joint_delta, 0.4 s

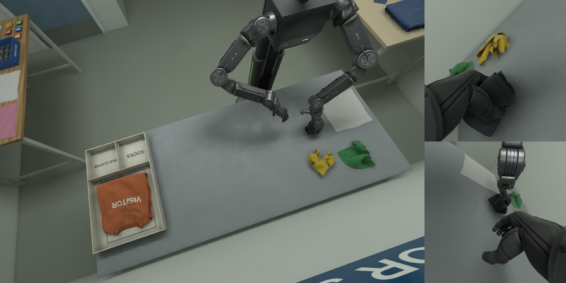R joints 41 59 -73 119 54 -42 4, 405 -142 101, 0 0 -100, 54 84 0, 46, tips 13 11 104, 18 69 106, 3 68 105, -10 69 102, -23 71 92. L joints 68 19 -114 85 26 -63 107, 521 54 16, 0 0 -100, -99 -14 0, 29, tips 13 -19 104, 18 -62 105, 3 -60 105, -11 -59 102, -23 -61 91. Torso joints 820. Base. Camera 857 -624 1187, -36 3 -93, 27 96 -7

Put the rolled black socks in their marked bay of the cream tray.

R499500500499499501500501t500500500m500500500r500500500l500500501 L514502493513509496505488t501492499i500504500m500503499r500505500l500504500 B500500500
